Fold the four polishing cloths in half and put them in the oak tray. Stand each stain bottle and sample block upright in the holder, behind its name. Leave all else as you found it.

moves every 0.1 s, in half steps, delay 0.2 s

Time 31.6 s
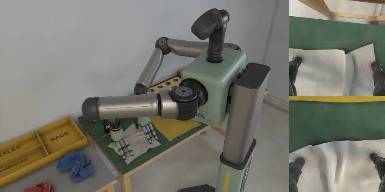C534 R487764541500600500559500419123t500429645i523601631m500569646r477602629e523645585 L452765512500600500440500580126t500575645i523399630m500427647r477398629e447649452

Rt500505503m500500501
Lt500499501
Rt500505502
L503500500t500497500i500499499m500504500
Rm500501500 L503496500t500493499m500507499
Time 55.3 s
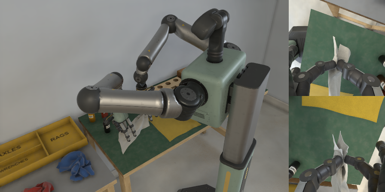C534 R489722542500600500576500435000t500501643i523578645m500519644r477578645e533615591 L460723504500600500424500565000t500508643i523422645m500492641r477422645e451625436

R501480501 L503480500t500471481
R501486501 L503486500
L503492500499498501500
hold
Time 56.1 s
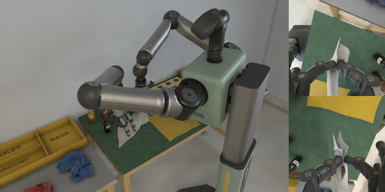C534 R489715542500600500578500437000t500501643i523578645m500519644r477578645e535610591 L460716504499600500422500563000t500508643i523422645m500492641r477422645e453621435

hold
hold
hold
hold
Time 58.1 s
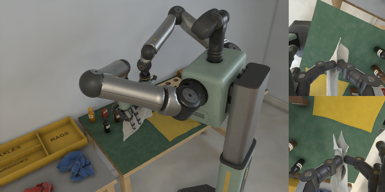C534 R495710551500600500581500442000t500501643i523578645m500519644r477578645e543606599 L467711512500600500419500559000t500508643i523422645m500492641r477422645e454614444

R539488560500494500500 L548486554500492500500
R538490564501492499500e552492536 L548490557501492499500e511488568
R536494563501492499500e551492532 L546494556501492499500
R535496561500492500500e553498532 L545496554500494500500
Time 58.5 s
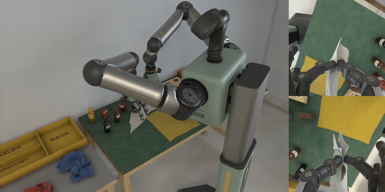C534 R503707564499600500584500446000t500501642i523578645m500519644r477578645e555604608 L477708524500600500416500554000t500508643i523422645m500492641r477422645e455611458

R536498563500494500500 L546498556500494500500
R533498560501494499500 L543498553500494500500
R529498553503494500500 L538498547503494500500
R524500541 L531500537503496500500
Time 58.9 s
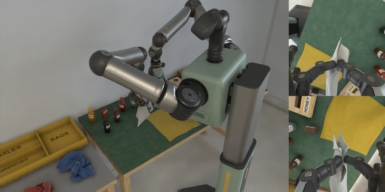C534 R510706578500600499587500451000t500501642i523578645m500519644r477578645e567603616 L487707536500600499413501549000t500508643i523422645m500492641r477422645e458609473

R519498531500496500500 L524500527500496500500
R514498520 L515498519
R508498511 L510498510
R504498504 L506498503
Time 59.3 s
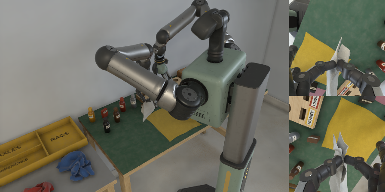C534 R516706588500600500589500454000t500501642i523578645m500519644r477578645e576604620 L494707545500600500411500546000t500508643i523422645m500492641r477422645e462610483

hold
hold
hold
hold
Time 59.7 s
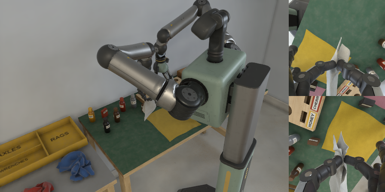C534 R517706590500600500589500455000t500501642i523578645m500519644r477578645e578605621 L495707547500600500411500546000t500508643i523422645m500492641r477422645e463610486

L500500497
R500498494 L499500496
hold
hold
hold
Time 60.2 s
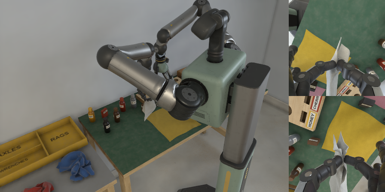C534 R517706590500600500589500455000t500501642i523578645m500519644r477578645e578605621 L495707547500600500411500546000t500508643i523422645m500492641r477422645e462610485

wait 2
B500498499
B500492495
B501483489
B501474483
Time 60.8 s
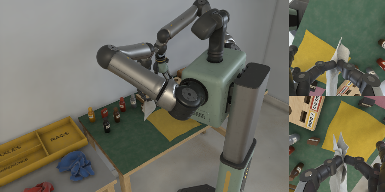C534 R517706590500600500589500455000t500501642i523578645m500519644r477578645e578605621 L495707547500600500411500546000t500508643i523422645m500492641r477422645e463610485

B500466477
B500458472
B501452468
B501445464
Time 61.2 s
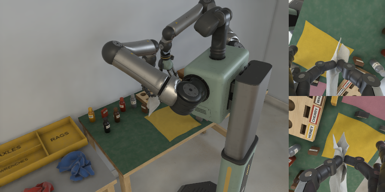C534 R527706601500600500587500450000t500501642i523578645m500519644r477578645e590605630 L503707560501600500414501550000t500508643i523422645m500492641r477422645e468610500

B500441461
B499437458
B500436457
R503498497 B500434455
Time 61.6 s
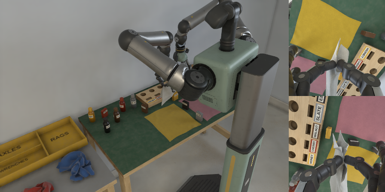C534 R553706625500600500581500441000t500501642i523578645m500519644r477578645e619605647 L525707587501600500419501559000t500508643i523422645m500492641r477422645e484610531

B500434456
B500435457
B500438459
B500443462
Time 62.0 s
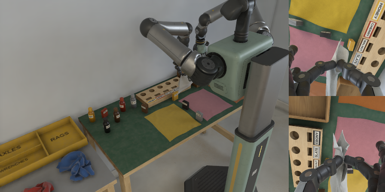C534 R589706651500600500572500431000t500501642i523578645m500519644r477578645e656605664 L556707617500600500428501569000t500508643i523422645m500492641r477422645e507610567

B500447465
L496498493 B500453469
B500461474
B501468478
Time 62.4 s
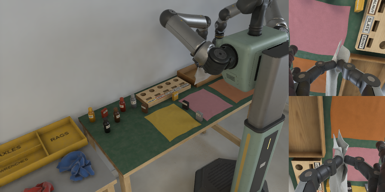C534 R624706670500600500564500423000t500501642i523578645m500519644r477578645e692605674 L587707640500600499437500578000t500508643i523422645m500492641r477422645e532610596

B501477484
B501484489
hold
hold
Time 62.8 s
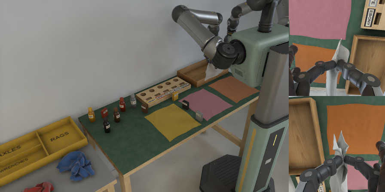C534 R644706679500600500558500419000t500501642i523578645m500519644r477578645e712605678 L606707651500600499442500582000t500508643i523422645m500492641r477422645e547610611

hold
hold
hold
hold
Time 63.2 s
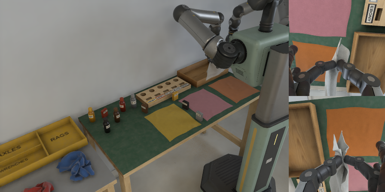C534 R646706680500600500558500418000t500501642i523578645m500519644r477578645e714605679 L607707652500600500443500582000t500508643i523422645m500492641r477422645e549610612

hold
hold
hold
hold
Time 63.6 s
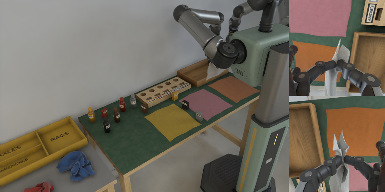C534 R646706680500600500558500418000t500501642i523578645m500519644r477578645e715605679 L607707652500600499443500582000t500508643i523422645m500492641r477422645e549610613

hold
hold
hold
hold
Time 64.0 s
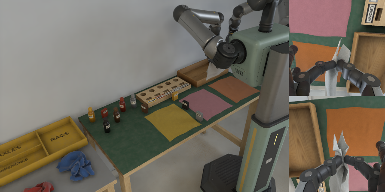C534 R646706680500600500558500418000t500501642i523578645m500519644r477578645e714605679 L607707652500600500443500582000t500508643i523422645m500492641r477422645e549610613

hold
hold
R497498503 L497498503
R494498511 L493498510501500501500
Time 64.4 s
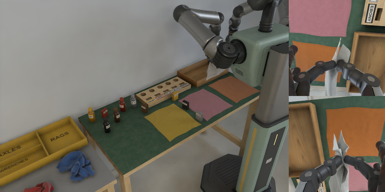C534 R646706680500600500558500418000t500501642i523578645m500519644r477578645e714605679 L607707652500600500443500582000t500508643i523422645m500492641r477422645e549610613

R491500520501500501500 L490500518
R490500527504500501500 L488500528501500501500
R484500538504500501500 L484500538504500501500
R481500544504500501500 L481500544506500503500
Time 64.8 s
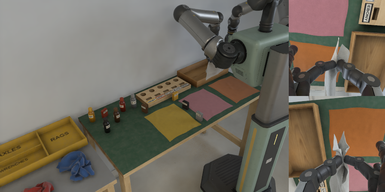C534 R645706683499600501558501418000t500501642i523578645m500519644r477578645e714605679 L606707656499600500443500582000t500508643i523422645m500492641r477422645e550610613

R478500552506500503500 L478500552506500503500
R478500558507500504500 L475500558504500504500
R477500562e474506505 L475500561504500504500
R477500562504500504500 L475500561507500504500
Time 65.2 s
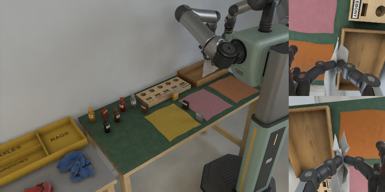C534 R640707694498600504558504419000t500501642i523578645m500519644r477578645e711606680 L601707667498600503443496582000t500508643i523422645m500492641r477422645e552611615

R475502561507500504500e477520511 L474500559507500504500
R474502559507502504500e476530515 L474500559506498503500
R477500559506502503500 L475500558506498503500
R477500559506500503500 L475500558507500504500
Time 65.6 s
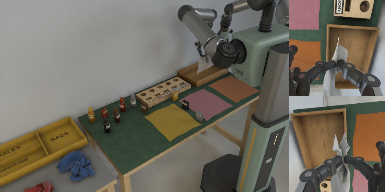C534 R635707709495600507558509419000t500501642i523578645m500519644r477578645e706609682 L596708681495600506443492582000t500508643i523422645m500492641r477422645e557612619

R474502559506500503500 L473500558507500504500e534506520
R471504556506500503500 L471502556506500503500
R470506555506500503500 L470506555506500503500
R467510555506500503500 L468510553
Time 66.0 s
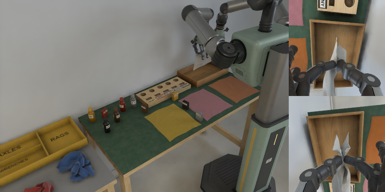C534 R629708722493599510557512419000t500501642i523578645m500519644r477578645e700613684 L590708695492599510443487581000t500508643i523422645m500492641r477422645e563614623

R466514553506500503500e449540508 L466514553503500503500
R468518548 L467516549504500504500
R474526539 L471524539
R477530531504500501500 L477532531504500501500
